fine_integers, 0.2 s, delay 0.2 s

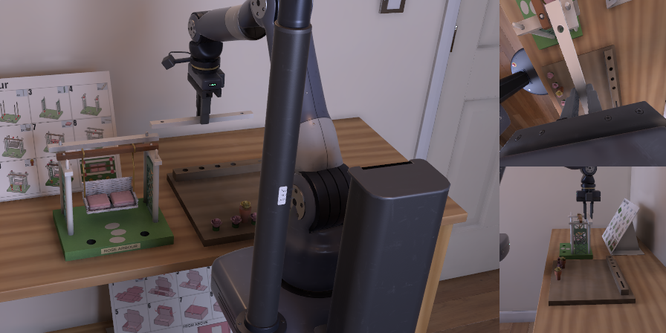R 564 66 251, 0 -1 -100, 100 2 0, 17. Base. Camera -956 584 1021, 80 -34 -49, -35 -93 8
56429,6630,25140,21937,22381,-17,1709,0,0,0

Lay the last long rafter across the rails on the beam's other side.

52202,15686,26693,21963,22422,-28,1211,16,-11,4
